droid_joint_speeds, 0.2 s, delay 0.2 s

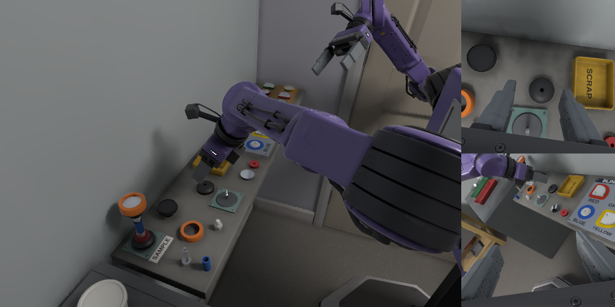R joints 148 119 71 135 -26 -92 -148, 355 -287 235, 47 73 -50, 60 -67 -43, 94. L joints 119 16 61 86 77 64 39, 620 13 81, 48 -11 -87, -23 -97 0, 56. Torso joints 585. Base. Camera 436 521 518, 19 -78 -59, -97 -23 -1

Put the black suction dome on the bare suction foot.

[0.00, 0.00, -0.01, -0.01, 0.00, 0.00, -0.01, 0.00, -0.01, -0.02, 0.00, -0.02, 0.00, 0.00, 0.00, 0.40, 0.000, 0.000, 0.000, 0.00]
